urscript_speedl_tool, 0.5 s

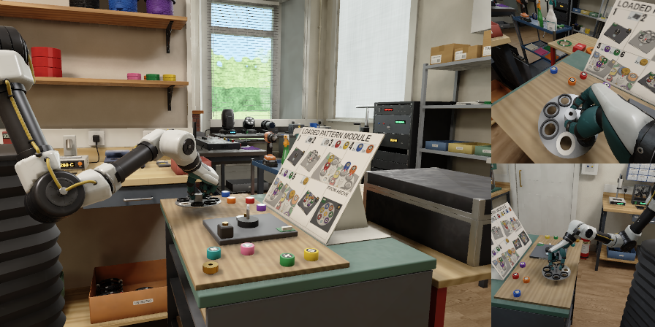R -142 253 1073, -25 89 38, 84 0 55, 10, tips 14 29 124, 15 64 125, 6 44 68, -10 40 60, -21 40 54. Base. Camera 317, 0 14 99, 100 -1 0

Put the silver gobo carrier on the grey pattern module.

speedl(in_tool([-0.057, 0.012, -0.075, -0.32, 0.00, 0.61]), a=5)
rq_move(255)
set_thumb([0.002, 0.001, 0.000])
set_index([0.000, 0.000, 0.000])
set_middle([0.000, 0.000, -0.005])
set_ring([0.000, 0.001, -0.002])
set_little([-0.001, 0.003, -0.004])
set_base([0.000, 0.000, 0.000])
